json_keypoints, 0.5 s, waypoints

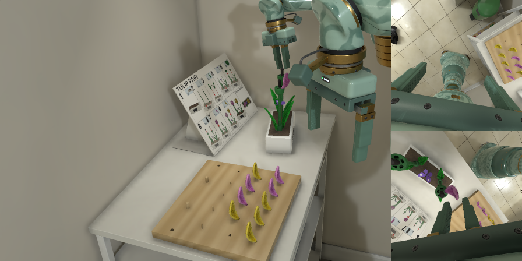R 147 -618 334, -7 20 -98, -31 93 21, 22. L 445 64 471, 0 0 -100, 0 -100 0, 110. Base. Camera 826 552 817, -25 -85 -47, -94 33 -10
{"right": {"points": [155.3, -642.3, 451.6, 153.6, -637.6, 329.8, 140.3, -598.4, 338.9]}, "left": {"points": [445.4, 64.0, 590.8, 445.4, -1.0, 470.8, 445.2, 129.0, 470.8]}, "base": [0.0, 0.0, 0.000]}

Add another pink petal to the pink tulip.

{"right": {"points": [270.2, -516.9, 398.9, 277.2, -531.9, 277.9, 254.8, -492.4, 280.2]}, "left": {"points": [445.6, 63.9, 590.9, 445.5, -1.2, 470.9, 445.4, 128.8, 470.9]}}
